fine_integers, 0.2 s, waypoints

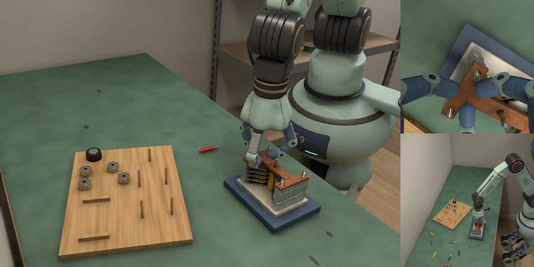R 377 97 74, -4 -1 -100, 18 98 -2, 20, tips 0 -19 131, 15 9 132, -15 9 132. Base. Camera 890 457 497, -59 -62 -52, -74 67 3
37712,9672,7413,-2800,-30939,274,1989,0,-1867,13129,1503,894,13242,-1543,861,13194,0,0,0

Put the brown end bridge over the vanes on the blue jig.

37712,9672,7568,-2796,-30930,276,2115,0,-2070,13130,1660,947,13246,-1699,914,13198,-7,20,0
